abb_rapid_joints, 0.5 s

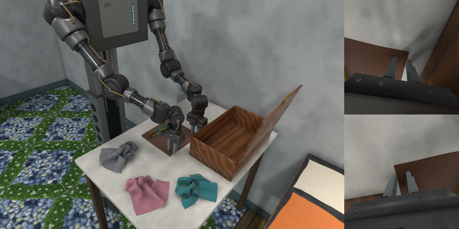R joints 36 -10 -30 39 -26 -75 -35, 543 -36 22, 0 -6 -100, -100 -2 0, 25. L joints 25 -2 -11 58 -21 -82 -57, 543 156 21, 0 0 -100, 100 1 0, 25. Torso joints 946. Base. Camera 1098 -664 822, -55 61 -57, 72 69 4
T_ROB_R: MoveAbsJ [35.5,-10.1,-30.3,38.7,-26.1,-74.7,-35.4], vmax, fine, tool0;
T_ROB_R: g_MoveTo 25.2;
T_ROB_L: MoveAbsJ [24.7,-2.4,-11.4,58.0,-20.8,-82.2,-57.4], vmax, fine, tool0;
T_ROB_L: g_MoveTo 25.1;
Set_torso [946.0];
Set_base [0.0,0.0,0.0];

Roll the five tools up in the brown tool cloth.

T_ROB_R: MoveAbsJ [36.5,-10.6,-31.1,35.4,-24.8,-72.3,-36.4], vmax, fine, tool0;
T_ROB_L: MoveAbsJ [25.4,-2.2,-12.1,55.8,-20.3,-80.5,-57.4], vmax, fine, tool0;
